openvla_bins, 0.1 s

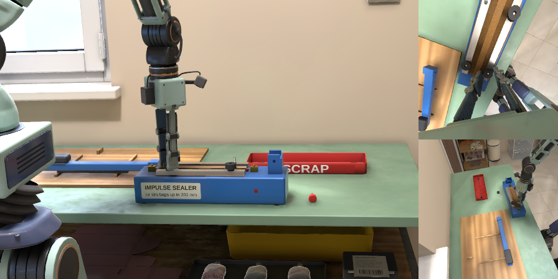R -91 41 1558, 4 97 23, 45 19 -87, 30. Base. Camera 504, -5 -97 -23

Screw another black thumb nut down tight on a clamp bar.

128 127 128 128 123 127 30 128 128 128
